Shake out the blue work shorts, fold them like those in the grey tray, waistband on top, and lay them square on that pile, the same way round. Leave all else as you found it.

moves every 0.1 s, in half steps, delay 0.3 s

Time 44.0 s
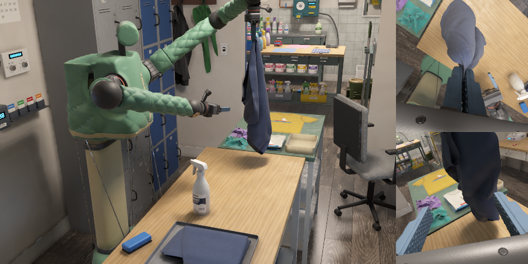C520 R527658762570521568570500428083e405603639 L569577793500600500504500400003e526560907

R502498512 L501496510
R502496514 L499496508
L499496506
R497496505
hold
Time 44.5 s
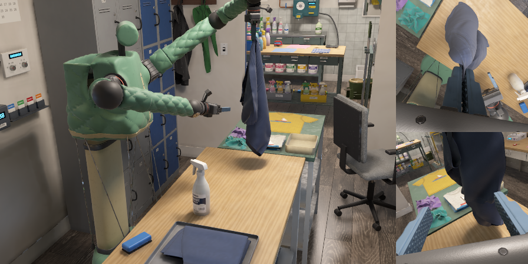C520 R527658762570521569570500429083e406602640 L569577793500600500504500400003e526560907

hold
hold
hold
hold
hold
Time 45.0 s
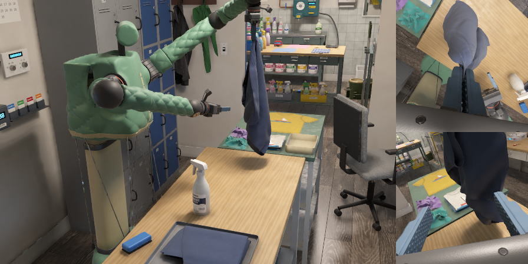C520 R527658763570521569570500429083e407602640 L569577793500600500504500400003e526560907

hold
hold
hold
hold
hold
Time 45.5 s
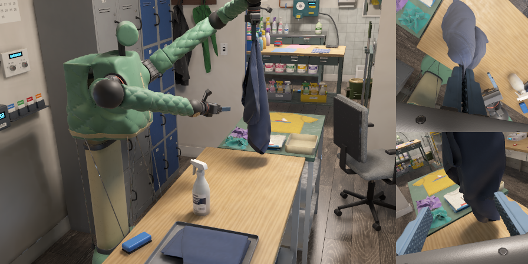C520 R527658763570521569570500429083e407602640 L569578794500600500504500400003e526561907

hold
hold
hold
hold
hold
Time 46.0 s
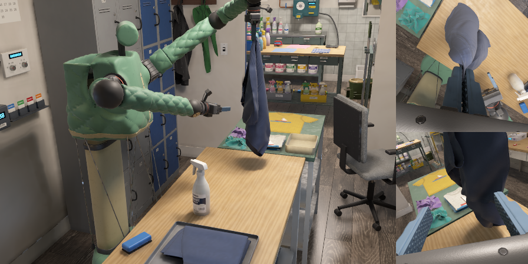C520 R527658763570521569570500429083e407602640 L569577793500600500504500400003e526561907

hold
hold
hold
hold
hold
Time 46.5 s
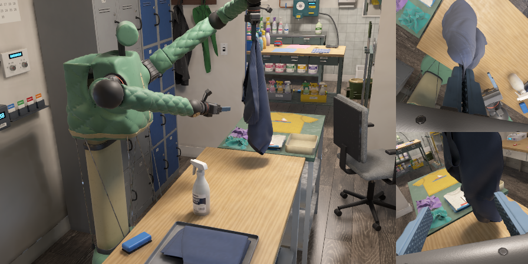C520 R527658763570521569570500429083e407602640 L569577793500600500504500400003e526561907

hold
hold
hold
hold
hold
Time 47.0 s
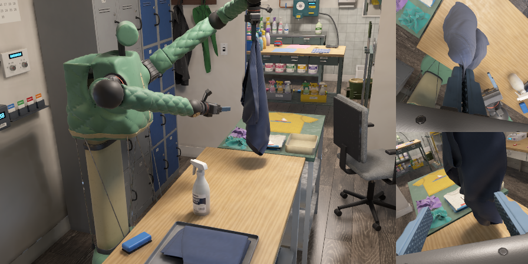C520 R527658763570521569570500429083e407602640 L569577793500600500504500400003e526561907

hold
hold
hold
hold
hold
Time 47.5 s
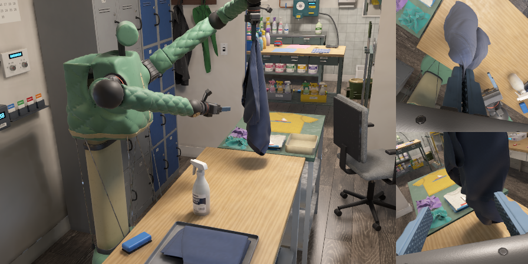C520 R527658763570521569570500429083e407602640 L569577793500600500504500400003e526561907

hold
hold
hold
hold
hold
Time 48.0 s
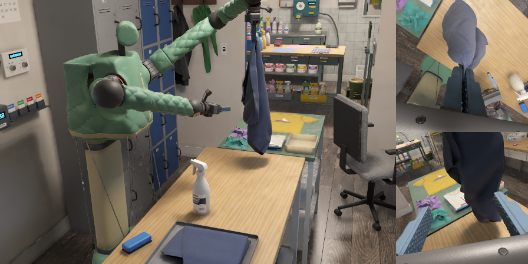C520 R527658763570521569570500429083e407602640 L569577793500600500504500400003e526561907

hold
hold
hold
hold
hold
